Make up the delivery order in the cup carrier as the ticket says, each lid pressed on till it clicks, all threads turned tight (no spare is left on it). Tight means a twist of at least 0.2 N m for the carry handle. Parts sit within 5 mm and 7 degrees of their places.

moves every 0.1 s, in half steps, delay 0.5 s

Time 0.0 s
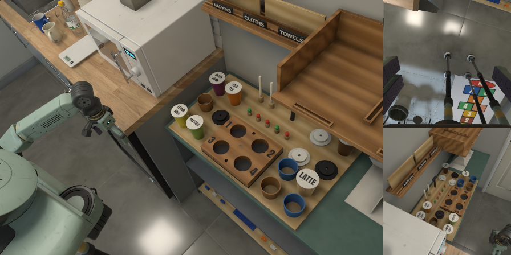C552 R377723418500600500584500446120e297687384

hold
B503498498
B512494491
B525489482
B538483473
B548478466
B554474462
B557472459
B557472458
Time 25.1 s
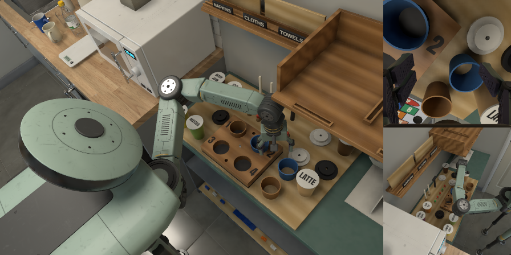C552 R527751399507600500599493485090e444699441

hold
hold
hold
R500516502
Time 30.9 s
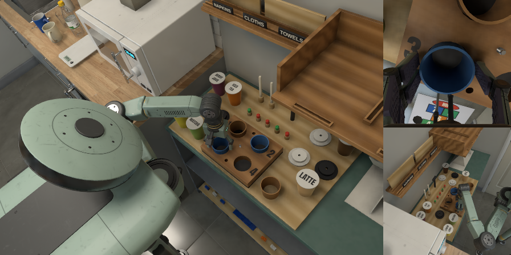C552 R474762420500600500592500461081e385709431

R502464498
R514460482500498500500
R530468464500494500500
R550474442500490500500
R562478429500488500500
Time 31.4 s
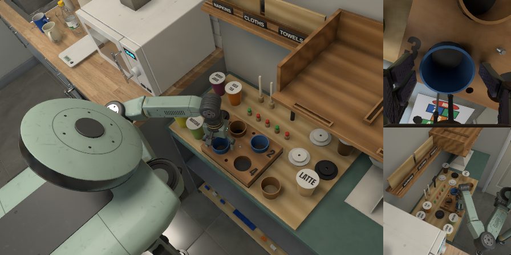C552 R474762420500600500592500461090e385709431

R568480422498490500500
R569480420498494500500
R570480422500494498500e604448512
R569480420500494498500e614468513
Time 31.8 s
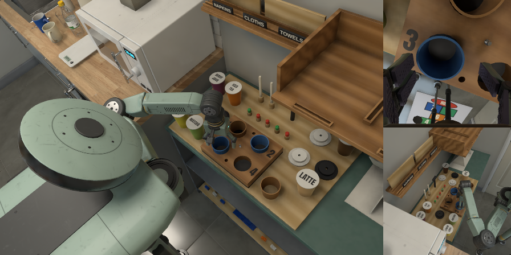C552 R477755416500600500593500463090e389704432

R569482420498494498500e620490513
R570484422498494498500e621494504
R570486422500494498500e627502498
R566488424500494498500e617500489
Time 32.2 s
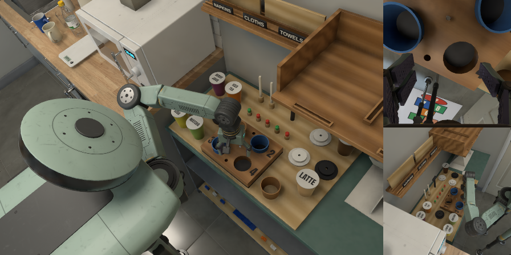C552 R490750401499600500595501469090e408694437

R552498440e589500486
R536506460500496500500e565510491
R518514480e538528502
R505518493e517532508
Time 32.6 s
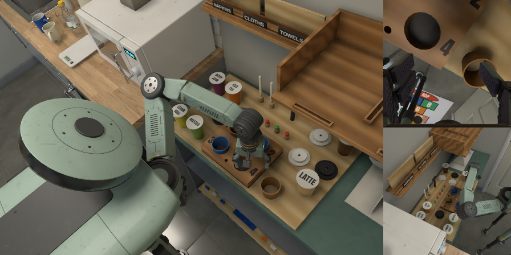C552 R505747384500600500596500474090e433689439

R500512500
hold
hold
R500518500
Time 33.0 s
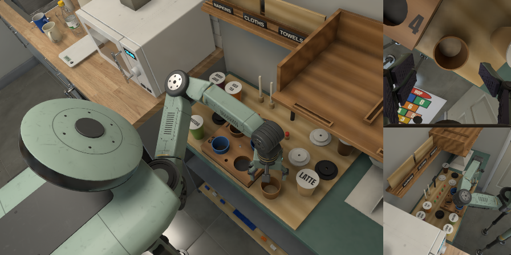C552 R515746371500600501597501477090e453689436

R500538502
R500556502
R500562502
R502556500
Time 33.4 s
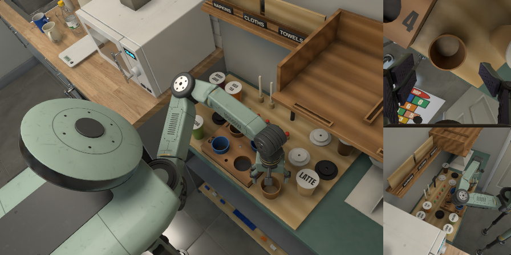C552 R516748370500600500597500477090e456693437

R500546500
R500528500
hold
hold
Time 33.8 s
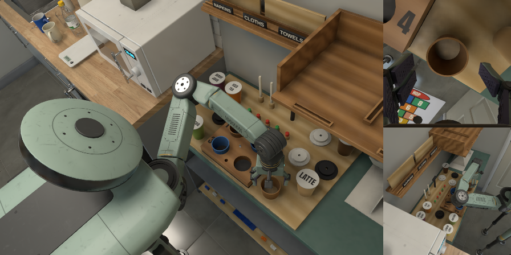C552 R516755371500600501597500477090e456696438

R500498500498500498477
hold
R500500500500500500500
hold
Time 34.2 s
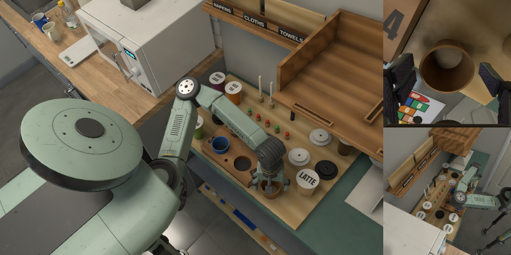C552 R516764371500600500597500477090e457700439

hold
hold
hold
hold
